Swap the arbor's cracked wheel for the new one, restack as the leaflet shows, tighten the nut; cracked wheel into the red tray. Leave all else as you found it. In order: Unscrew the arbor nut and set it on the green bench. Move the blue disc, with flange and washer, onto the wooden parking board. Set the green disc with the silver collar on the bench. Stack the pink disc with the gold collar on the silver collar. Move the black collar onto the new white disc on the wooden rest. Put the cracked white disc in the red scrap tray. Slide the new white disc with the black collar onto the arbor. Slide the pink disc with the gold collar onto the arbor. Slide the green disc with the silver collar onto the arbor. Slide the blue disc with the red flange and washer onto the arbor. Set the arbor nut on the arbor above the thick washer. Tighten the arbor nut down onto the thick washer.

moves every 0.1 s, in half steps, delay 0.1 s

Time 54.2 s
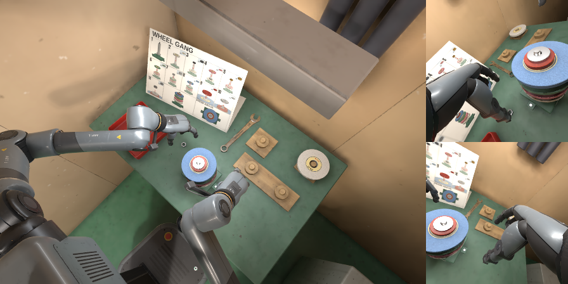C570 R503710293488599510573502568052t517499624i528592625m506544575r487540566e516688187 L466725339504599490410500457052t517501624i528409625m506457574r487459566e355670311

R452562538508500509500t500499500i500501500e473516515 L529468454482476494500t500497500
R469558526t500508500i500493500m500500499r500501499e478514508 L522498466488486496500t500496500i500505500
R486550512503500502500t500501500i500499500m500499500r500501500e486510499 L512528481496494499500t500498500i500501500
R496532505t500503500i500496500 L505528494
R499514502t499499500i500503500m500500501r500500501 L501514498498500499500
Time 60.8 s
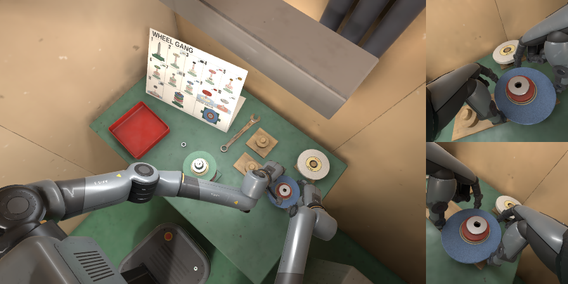C570 R571755290478597508545503589053t510499622i528593625m506545563r486543556e524680194 L551754304514598485441496419049t508500622i527414625m506456564r486458557e442679288

R511502493t500499500i500501500 L485498506t507496502i500498501m500500506r500501505
R519502489i500501500 L479498511t507502501i501492500m500499508r500500507
R523500487 L479500514t504506500i501490500m500501508r500502507
R515498491t502498500m500499504r500499503 L487500507i501494499m500500505r500501505
R505498497t505500501m500500506r500497506 Lm500501503
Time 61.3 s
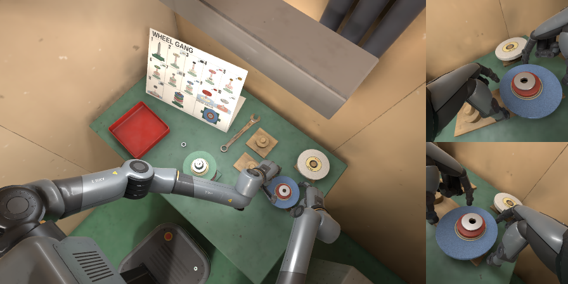C570 R575757288477597509545503589055t510498622i528594625m506545563r486543556e524679196 L547755306515598485441497419051t516499624i528408625m506455572r487459564e438681292

Rt506500501m500500506r500498507 L499500502502500501500
Rm500500506r500498507
Rm500499505 L500500500
R500498500t501501500m500499504r500500503 L498496499
R505480497t501501500 L493472502
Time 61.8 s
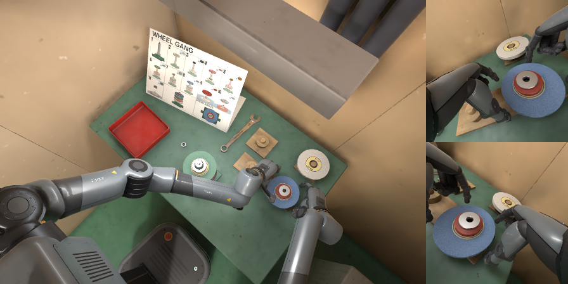C570 R575757287477597509545503589055t516498623i528594625m506544572r487540565e524679196 L547755306515598486441497419054t517502624i528406625m506456575r487459566e438682292

R509460492m500500501r500500501 L487444507
R498438493500502500500m500500501 L477422510500502500500e462496549
R479430494500506500500t501504500i500497500 L467412512499504502500t500498500i500504500e454492555
R452442500500508500500t501505501i500496501 L456410517497504500500i500503500e447492555
R428462507500508500500t500509501i499492501m500500498r500500498 L445416518499506502500t500494501i500507501m500500499r500500499
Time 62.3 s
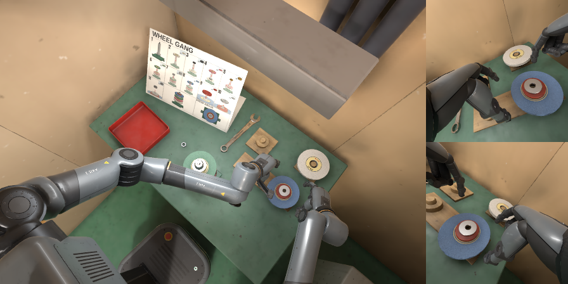C570 R575745286478597509547503588053t517499623i528593625m506544575r487540567e527678188 L542740308515598485440497420053t517502624i528407625m506456575r487459566e429681302

R417478511500510500500t500502500i500498500m500501500r500501500 L434424522500508500500t500497500i500501500m500500501r500500501
R415484514500510500500t500504500i500496500m500500499r500500499 L426432526500510500500t500497500i500504500m500499500r500501500
R414486516500510500500t500497499i500503499m500500501r500500501e476522481 L418446527499512502500t500501500i500498500m500500501r500500501
R415486514499510502500t500497500e476522489 L413454526499514502500t500501500
R416488513499510502500 L411464526497514500500
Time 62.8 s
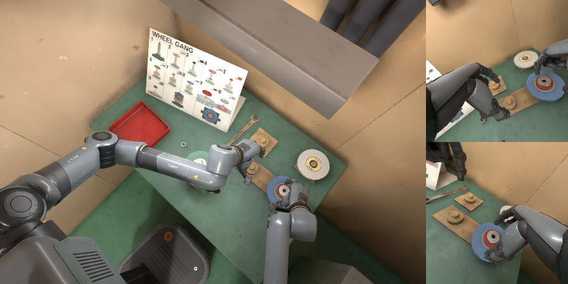C570 R553738289479597511555502584044t517506624i527587625m506544574r487540566e521684179 L524720315515598484434498425047t517497624i527412625m506456575r487460567e410680314

R416486513500508500500i500501500 L407470528497514500500
R415486514500508500500 L404474529499514502500e399466525
R415486514500510500500 L404476529499514502500
R416486513500510500500 L404476529499514502500
R416486513500510500500 L404478529497514500500
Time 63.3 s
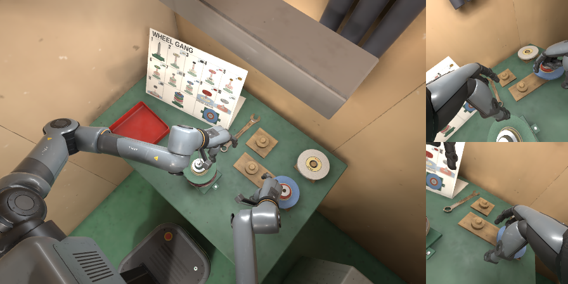C570 R531734293480597513562502578048t517502624i528590625m506544575r487540566e512691179 L499711322513598482425498433048t517498624i528410625m506456575r487459567e383672321

R415488512498510499500 L404486529498514499500
R416486513498510499500 L405502527500514500500
R415486514500508500500 L423534523499512502500
R416488513500508500500e469516524 L446564516499508502500
R423496513500510500500e469514524 L473586509500504500500
